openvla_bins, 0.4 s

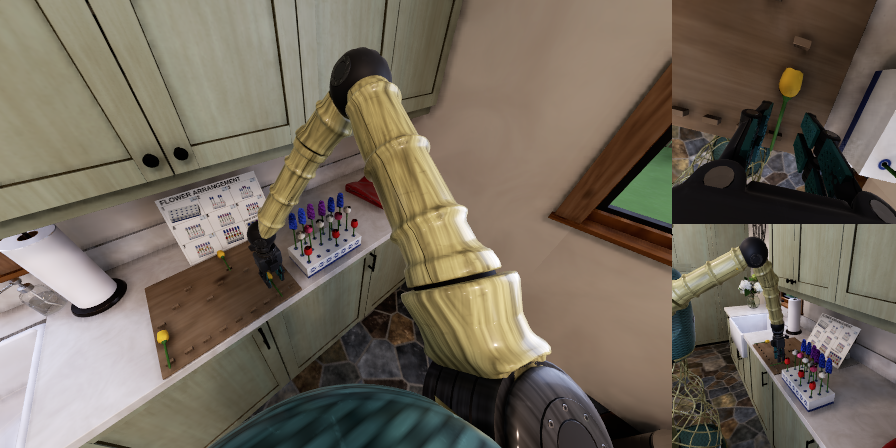R -237 201 846, -4 74 67, 78 -40 49, 40. Base. Camera 770, 0 -77 -64

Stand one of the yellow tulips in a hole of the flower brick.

123 129 127 122 132 123 91 128 128 128
